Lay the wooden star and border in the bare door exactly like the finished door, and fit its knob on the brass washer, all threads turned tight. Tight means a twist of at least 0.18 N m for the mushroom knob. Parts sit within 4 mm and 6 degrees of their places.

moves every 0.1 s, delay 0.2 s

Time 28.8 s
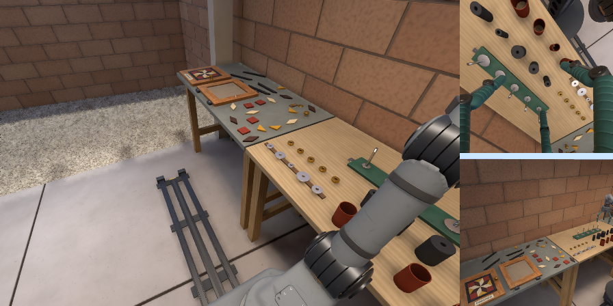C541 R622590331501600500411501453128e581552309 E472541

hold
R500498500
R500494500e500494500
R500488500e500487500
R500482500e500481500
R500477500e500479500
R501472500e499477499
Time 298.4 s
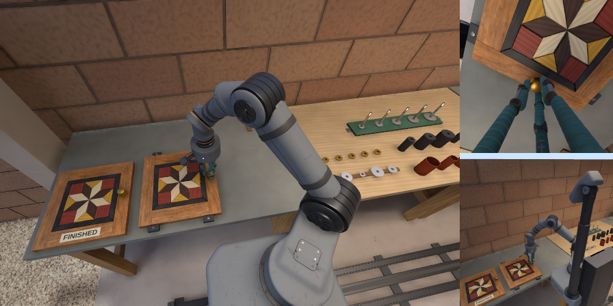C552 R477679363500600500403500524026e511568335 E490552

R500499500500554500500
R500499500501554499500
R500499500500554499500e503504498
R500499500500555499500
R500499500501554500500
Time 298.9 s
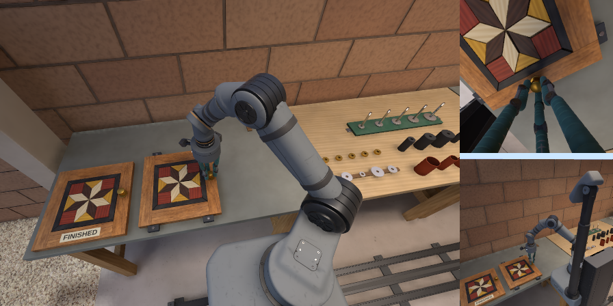C552 R477679363500600500468500595026e512568334 E490552

R500499500501554499500
R500499500500550499500
R500499500500532500500
hold
hold
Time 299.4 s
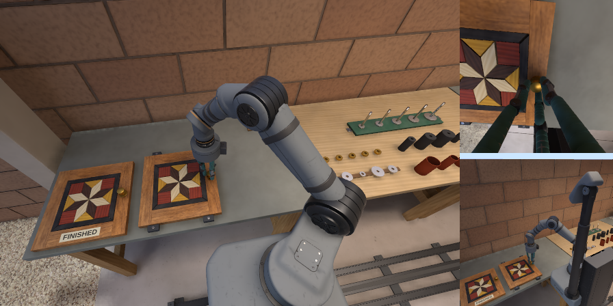C552 R477679363500600500559500581026e513569334 E490552

R500499500500500500500
hold
R500499500500500500510
R500499500500498500508
R500500500500493500500
R500501500500474500500
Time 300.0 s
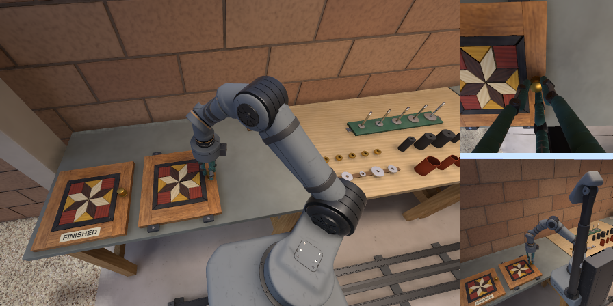C552 R477679363500600500562500579031e513570334 E490552

R500500500500455500500
R500500499500446500500
R501500500500445500500
R500500500500444500500
R500500500499444500500e501500500
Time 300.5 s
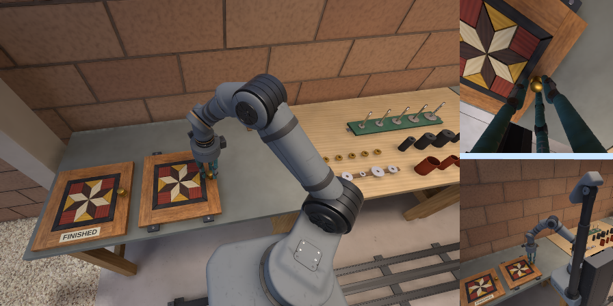C552 R477679363500600500499500600035e512569334 E490552

R500500500499444500500
R501500500500445501500
R500500500500445501500
R500500500500444500500
R500500500500444500500
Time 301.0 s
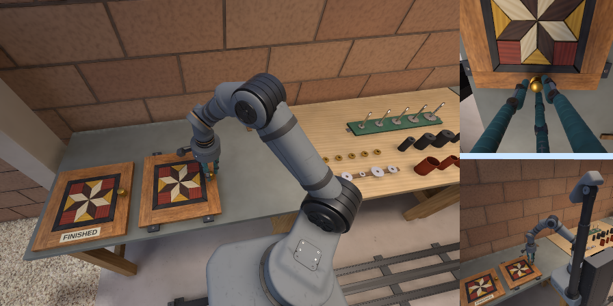C552 R477679363500600500414500550035e512568334 E490552

R500500500499444500500
R500500500499444500500
R500500500500444500500
R500500500500444500500e502501498
R500500500500445500500
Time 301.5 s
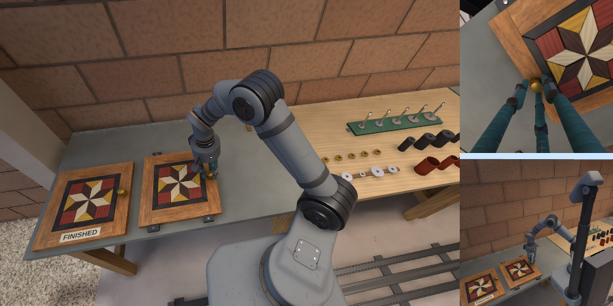C552 R477679363500600500413500450035e511567335 E490552

R500500500499445500500
R499500500499444500500
R500500500500444500500
R500500500500444501500
R500499500500445500500
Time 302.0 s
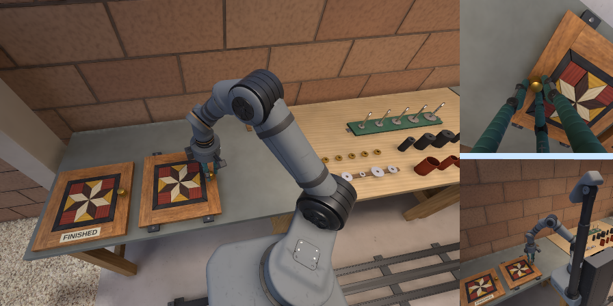C552 R477679363500600500499500400035e511567335 E490552

R500500500500445500500
R500500500499444500500
R500500500499444500500
R500500500500445500500
R500500500500446500500e500500499
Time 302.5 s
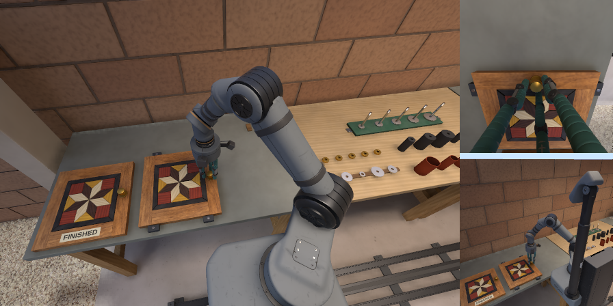C552 R477679363500600500586500448035e510566336 E490552

R500500500500454500500
R500500500500464500485
R500500500500478500500
R500500500500491500500
R500500500500501500500
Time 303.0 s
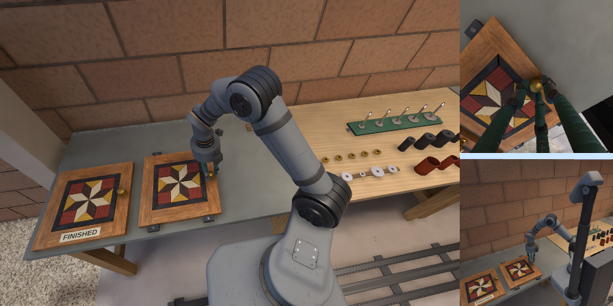C552 R477679363500600500597500524034e509565336 E490552

R500500500500510500500
R500500500500528500500
R500500500500545500500
R500500500500552500490e503502499
R500500500500553500500
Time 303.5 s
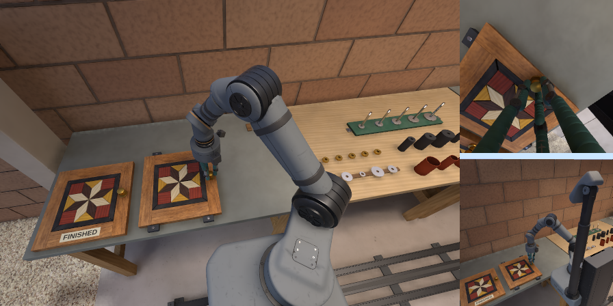C552 R477679363500600500600500504027e509565336 E490552

R500500500501554500500
R500500500500555499500
R500500500500554499500
R500500500500554500500
R500500500500554500500e503503499
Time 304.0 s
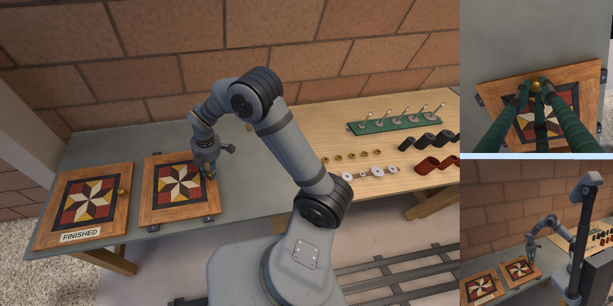C552 R477679363500600500557500418026e510566336 E490552

R500500500500554499500
R500500500501554499500
R500500500501554499500
R500500500500554500500
R500500500500555500500
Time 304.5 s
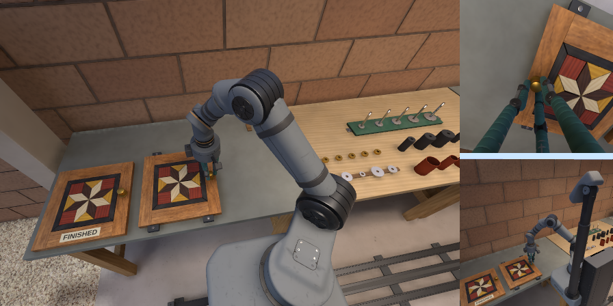C552 R477679363500600500461500408026e510567335 E490552

R500500500500554499500e503504498
R500500500500554500500
R500500500501554500500
R500500500501554499500
R500500500500553499500
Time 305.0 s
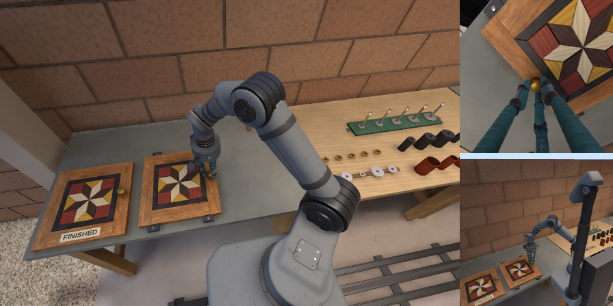C552 R477679363500600500401500485026e511568335 E490552

R500500500500554500500
R500500500501555500500
R500500500500555499500
R500500500500554499500
R500500500501554499500
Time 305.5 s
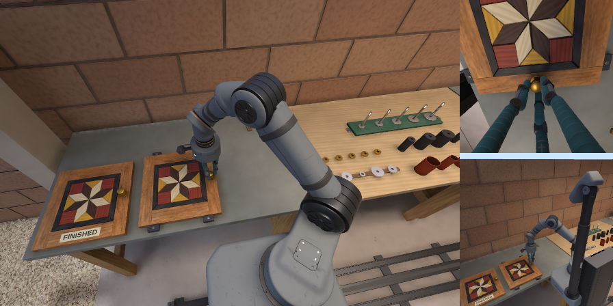C552 R477679363500600500434500575026e512568334 E490552

R500499500501554499500e503504497
R500499500500554499500
R500499500500554500500
R500499500500551500500
R500499500500532500500
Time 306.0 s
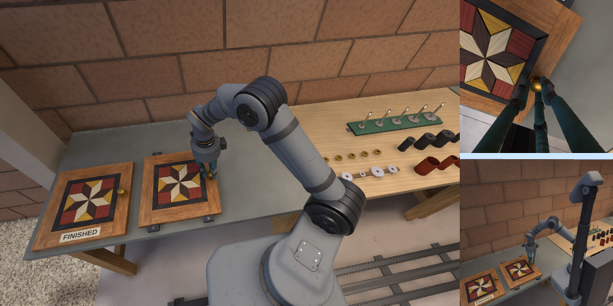C552 R477679363500600500528500596026e513570334 E490552

R500499500500511500500
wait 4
R500498500
hold
hold
R500498500500498500510
R500498500500493500508
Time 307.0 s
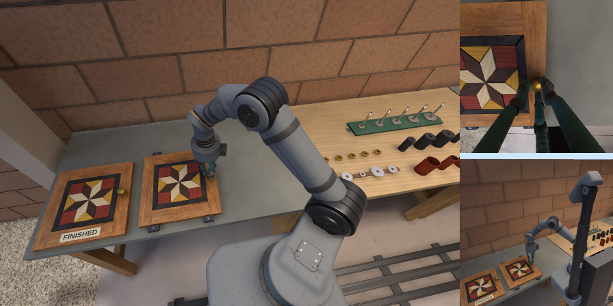C552 R477679363499600500562500578026e513570333 E490552

R500499499500475500500
R500501499500455500500
R500500500500446500500
R500500500500444500500
R500500500500444500500
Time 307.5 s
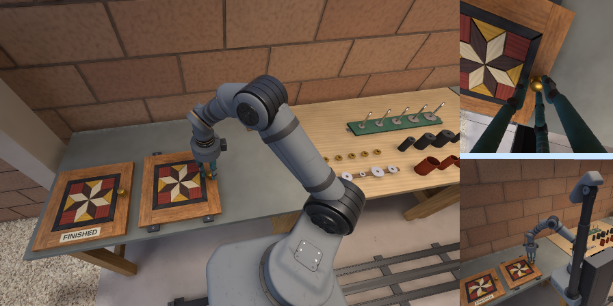C552 R477679363500600500520500598035e513569334 E490552

R500500499500444500500
R501500500500444500500e500500500
R501500500499444500500
R500500500499445500500
R499500500500444501500
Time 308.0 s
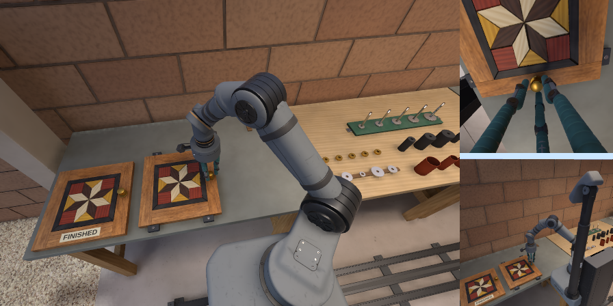C552 R477679363500600500425500567035e512568334 E490552

R500500500500444501500
R501500500500444500500
R500500500500444500500
R499500500499444500500
R500500501499445500500e501501501
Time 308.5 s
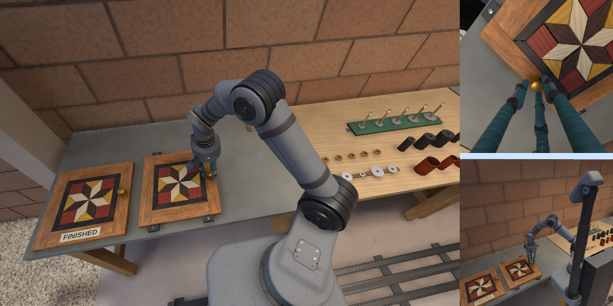C552 R477679363500600501405500469035e511567335 E490552

R500500500500445500500
R501500499500444500500
R500500500500444500500
R500500501500444500500
R500500500500444500500
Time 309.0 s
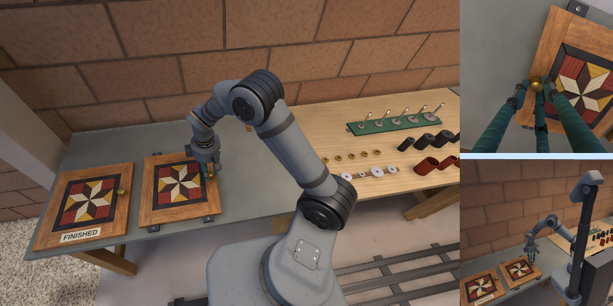C552 R477679363500600500478500402035e510567335 E490552

R500500500499444500500
R500500500499444500500e501501500
R500500500500444500500
R500500500500445500500
R499499500500445500500
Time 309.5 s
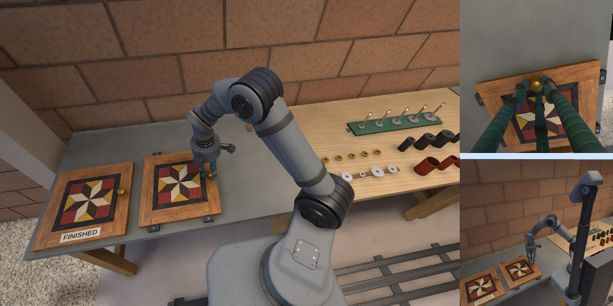C552 R477679363500600500573500432035e510566335 E490552

R499500500500446500500
R501500500500454500500
R501500500499464500485
R500500500499478500500
R499500500500491500500
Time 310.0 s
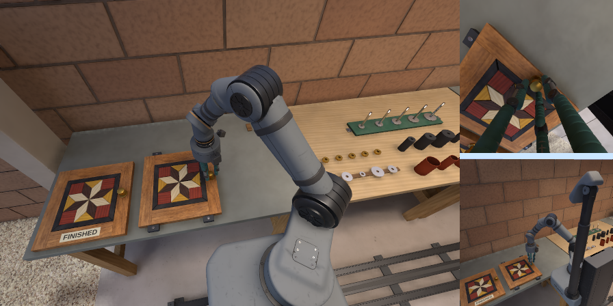C552 R477678363500600500598500519035e509565335 E490552

R500500500500501500500
R500500500500510500500
R500500500500528500500
R500500500501544500500
R500500500501552500490e504503497
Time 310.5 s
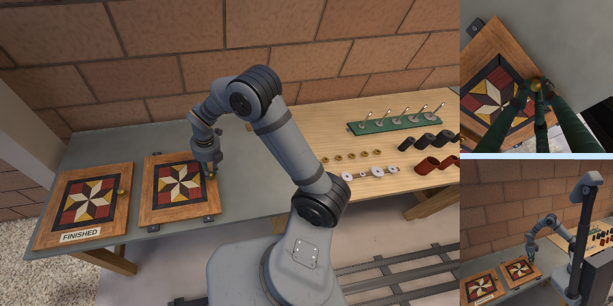C552 R477679363500600500598500521027e509565336 E490552

R500500500500554500500
R500500500500555500500
R500500500500554500500
R500500500500554500500
R500500500500554500500
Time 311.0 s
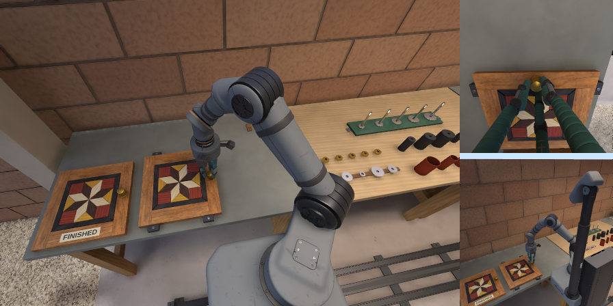C552 R477678363500600500572500431027e510566335 E490552

R500500500500554499500
R500500500500554499500
R500500499501554499500e502504497
R500500499501554499500
R500500499500554500500
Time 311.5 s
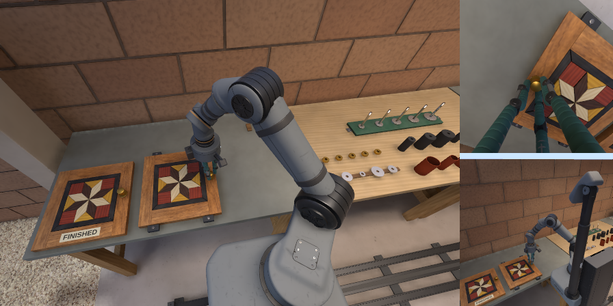C552 R477679363500600500480500402027e510566335 E490552

R500500500500555500500
R500500499500555500500
R500500499500554500500
R500500499501554500500
R500500499501554500500
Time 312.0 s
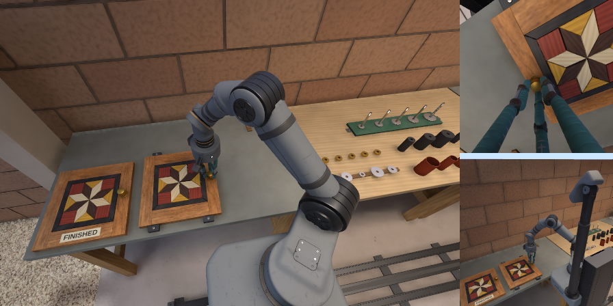C552 R477679363500600500406500465026e511568335 E490552

R500500499500554499500
R500500499500554500500
R500500499500554500500
R500500499500554499500e503505498
R500500499500555499500
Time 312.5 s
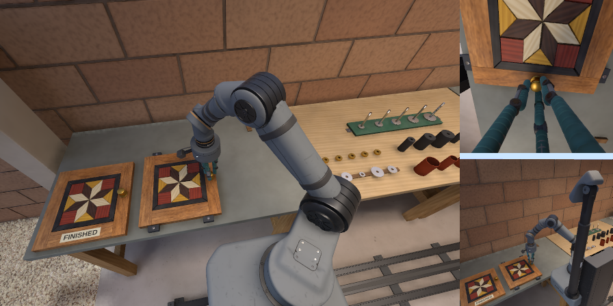C552 R477679363500600500420500560027e511568334 E490552

R500500499500554500500
R500500499500554500500
R500500499500555499500
R500500499500554499500
R500500499500550499500
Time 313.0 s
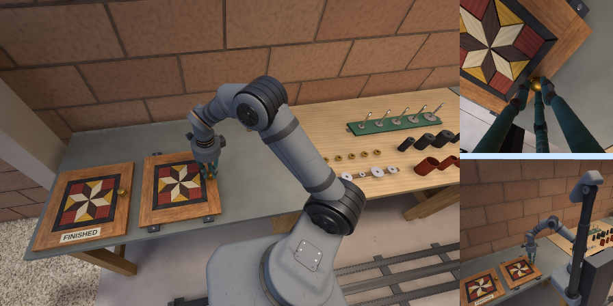C552 R477679363500600500509500600027e513569334 E490552

R500500499500532499500
R500500499500512499500
hold
hold
R500500499500498500510
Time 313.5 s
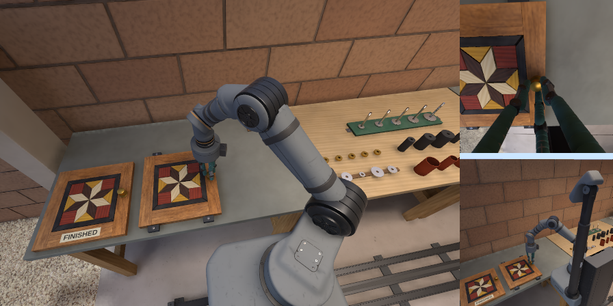C552 R477679363500600500563500578027e513570333 E490552

R500500499500493500507
R500500500500475500500
R500499501500457500500
R500500501500449500500
R500500500500448500500
R500500500500447500500e499499500
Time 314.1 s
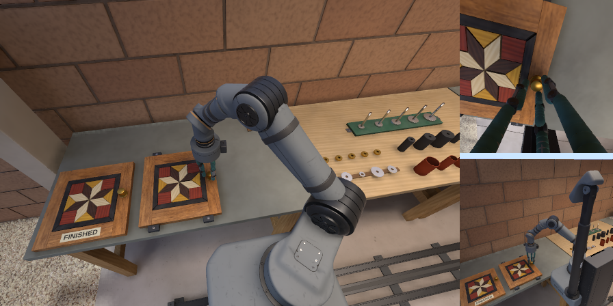C552 R477679363500600500532500595034e513569334 E490552

R500500500500447500500
R500500500500448500500
R500499501499448501500
R500500500499448500500
R500500500500448500500
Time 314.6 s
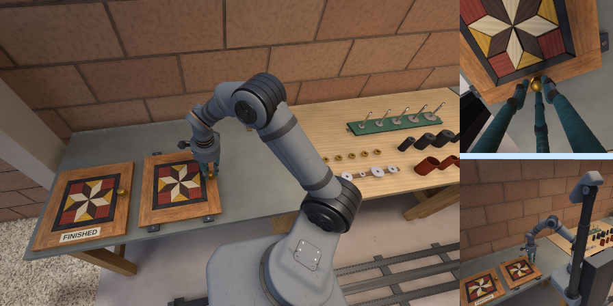C552 R477679362500600501440500580034e512568334 E490552

R500500500500448500500e501502499
R500500500500447500500
R501500500499448501500
R500500500499447500500
R499500500500448500500
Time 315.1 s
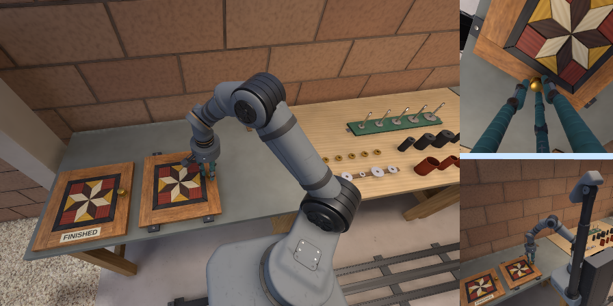C552 R477679363500600501400500495034e511568334 E490552

R500500500500448500500
R500500500499448500500
R500500500499448500500
R500500500500448500500
R500500500500447501500
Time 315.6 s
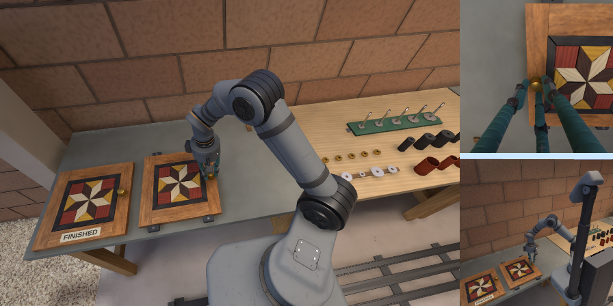C552 R477679363500600500448500414034e510567335 E490552

R501500500500447500500
R500500501500448500500e500502500
R499500500500448500500
R500500500499448500500
R500500500500447500500
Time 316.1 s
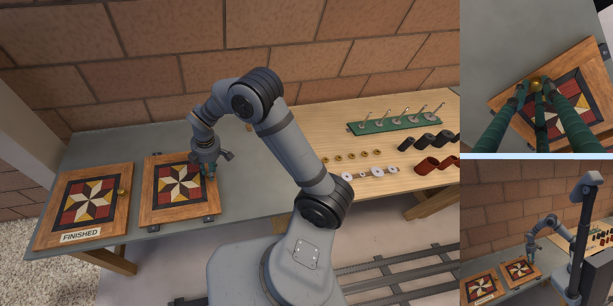C552 R477679363500600501533501406034e510566335 E490552

R500500500500447500500
R501500500500448500500
R500500500500450500500
R499500500500457500500
R500500500500468500486
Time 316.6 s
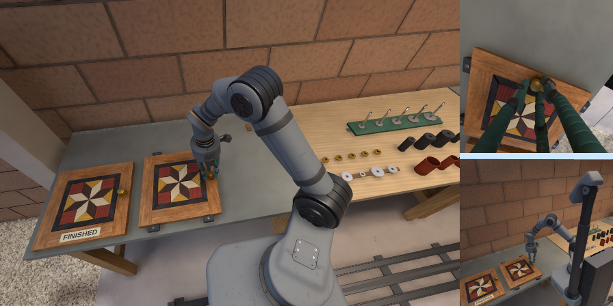C552 R477679363500600500599500484034e510565335 E490552

R501500500499481500500
R501500500499491500500
R500500500500501500500
R500500500500510500500
R500500500500528500500e503503499
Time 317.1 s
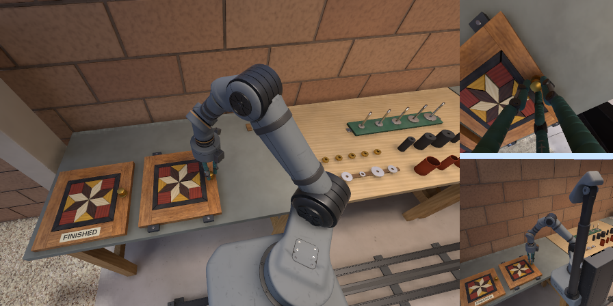C552 R477679363500600500594500535027e509565336 E490552

R500500500500545500490
R500500500501553499500
R500500500501554499500
R500500500500554500500
R500500500500555500500
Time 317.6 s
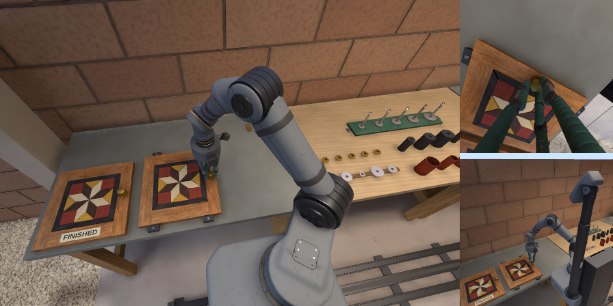C552 R477679363500600500597500477027e510565335 E490552

R500500500500555500500
R500500500500555500500e503503499
R500500500500554500500
R500500500500554500500
R500500500500554499500
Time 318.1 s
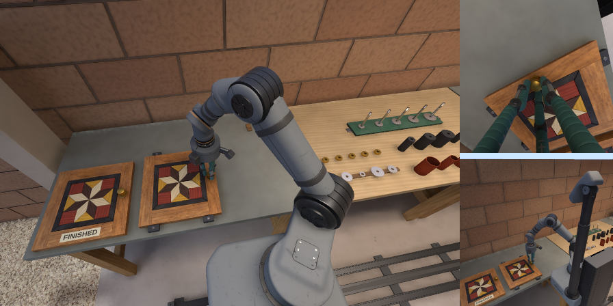C552 R477679363500600500532500405027e510566335 E490552

R500500500500554499500
R500500500500554499500
R500500500501555499500
R500500500501555499500e501503498
R500500500500554500500
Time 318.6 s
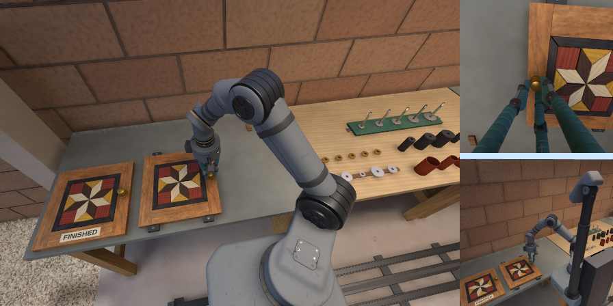C552 R477679363500600500437500423027e511566335 E490552

R500500500500554500500
R500500499501554500500
R500500499501555500500
R500500499500555499500
R500500499500554499500e503505498
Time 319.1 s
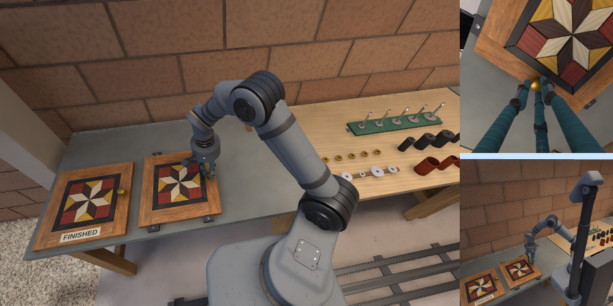C552 R477679363500600500401500513027e511567334 E490552

R500500499500554500500
R500500499500554500500
R500500499500555500500
R500500499500555499500
R500500499500554499500
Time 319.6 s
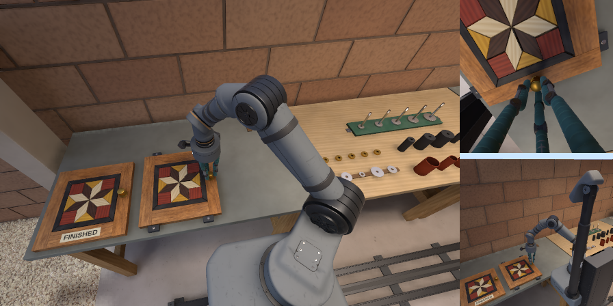C552 R477679363500600500458500591027e512569334 E490552

R500500499500554499500
R500500499500551499500
R500500499500532499500
hold
hold
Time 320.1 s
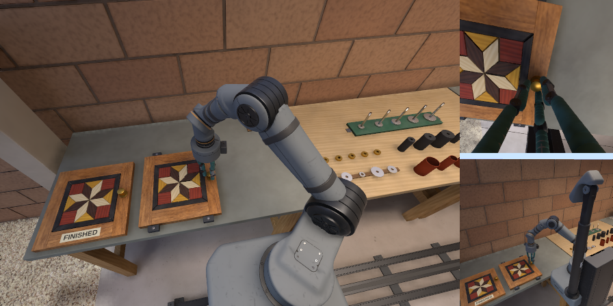C552 R477679363499600500546500589027e513570333 E490552

hold
R500500499500498500510
R500500499500493500507
R500499500500475500500
R500500501500457500500
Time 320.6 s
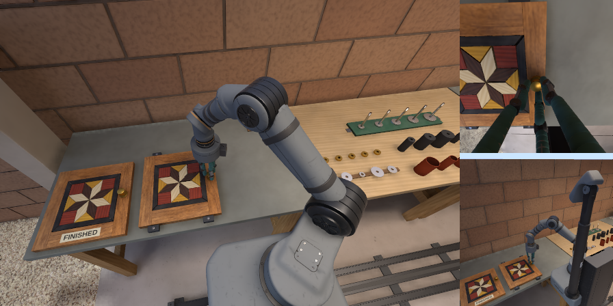C552 R477679362499600500562500579028e513570333 E490552

R500500501500449500500
R500500500500447500500
R500499500500447500500e501500499
R500500500500447500500
R500500500500447500500
